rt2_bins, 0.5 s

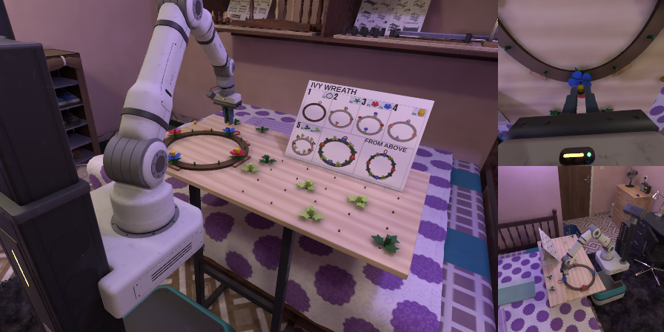R 640 164 93, 16 0 -99, 0 100 0, 14. Base. Camera -304 -523 506, 75 46 -47, 54 -84 4

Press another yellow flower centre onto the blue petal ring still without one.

0 128 128 117 128 128 128 240 128 128 128
